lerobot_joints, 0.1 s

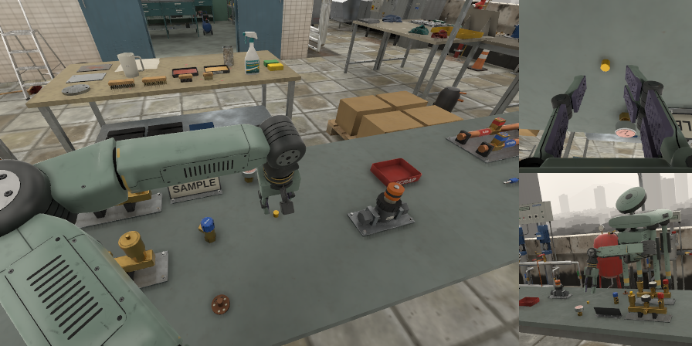R joints -53 106 80 129 88 80 97, 649 -108 86, 31 -7 -95, -5 99 -10, 48. Torso joints 618. Base. Head -7 40. Camera 240 -10 538, 76 -10 -64, -13 -99 0
{"j1.pos": -53.1, "j2.pos": 106.1, "j3.pos": 79.7, "j4.pos": 129.1, "j5.pos": 88.0, "j6.pos": 79.5, "j7.pos": 97.1, "grip.pos": 40, "t1.pos": 618.4, "forward.pos": 0.0, "left.pos": 0.0, "turn_left.pos": 0.0, "pan.pos": -7.2, "tilt.pos": 40.2}

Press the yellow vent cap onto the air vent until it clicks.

{"j1.pos": -49.5, "j2.pos": 105.0, "j3.pos": 82.9, "j4.pos": 122.9, "j5.pos": 84.0, "j6.pos": 81.6, "j7.pos": 101.0, "grip.pos": 40, "t1.pos": 618.4, "forward.pos": 0.0, "left.pos": 0.1, "turn_left.pos": 0.0, "pan.pos": -7.1, "tilt.pos": 40.2}
